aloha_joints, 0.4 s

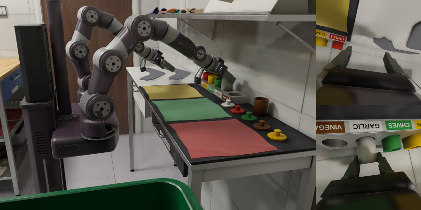R joints -12 19 16 85 2 5 -2, 655 -67 936, 81 17 -57, -20 98 0, 51. L joints 13 -18 28 117 -11 -3 10, 483 282 934, 80 17 -58, -21 98 0, 94. Torso joints 480. Base. Camera 1 -1149 1208, 27 91 -31, 96 -29 0
[0.222, -0.308, 0.497, 2.050, -0.186, -0.055, 0.182, 1.00, -0.201, 0.325, 0.273, 1.485, 0.028, 0.086, -0.030, 0.54, 0.480, 0.000, 0.000, 0.000]

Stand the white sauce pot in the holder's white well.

[0.222, -0.308, 0.497, 2.050, -0.186, -0.055, 0.182, 1.00, -0.201, 0.331, 0.289, 1.495, 0.036, 0.055, -0.038, 0.48, 0.480, 0.000, 0.000, 0.000]
